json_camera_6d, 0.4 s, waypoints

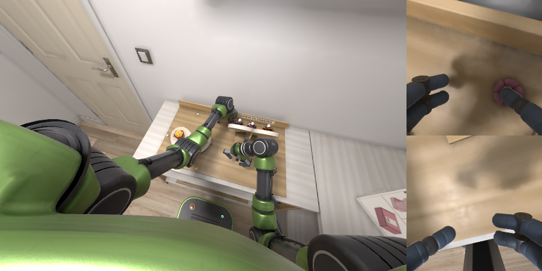R 171 133 735, 0 51 86, 90 37 -22, 42, tips 0 -30 130, 12 29 131, -12 29 131. L 146 -96 962, -17 31 94, 98 14 13, 62, tips 0 41 139, 12 -39 140, -12 -38 140. Base. Camera 811, 0 -51 -86
{"right": {"position": [0.171, 0.133, 0.735], "rotation": [0.436, -0.772, 0.463, 0.900, 0.374, -0.224], "gripper": 0.042, "thumb": [0.000, -0.030, 0.130], "index": [0.012, 0.029, 0.131], "middle": [-0.012, 0.029, 0.131]}, "left": {"position": [0.146, -0.096, 0.962], "rotation": [0.089, -0.942, 0.324, 0.982, 0.138, 0.130], "gripper": 0.062, "thumb": [0.000, 0.041, 0.139], "index": [0.012, -0.039, 0.140], "middle": [-0.012, -0.038, 0.140]}, "base": [0.000, 0.000, 0.000]}

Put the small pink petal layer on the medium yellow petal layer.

{"right": {"position": [0.171, 0.133, 0.735], "rotation": [0.436, -0.772, 0.462, 0.900, 0.373, -0.225], "gripper": 0.041, "thumb": [0.000, -0.030, 0.130], "index": [0.012, 0.028, 0.131], "middle": [-0.012, 0.029, 0.131]}, "left": {"position": [0.096, -0.098, 0.965], "rotation": [0.089, -0.941, 0.326, 0.981, 0.140, 0.136], "gripper": 0.061, "thumb": [0.000, 0.040, 0.139], "index": [0.012, -0.039, 0.140], "middle": [-0.012, -0.039, 0.140]}, "base": [0.000, 0.000, 0.000]}
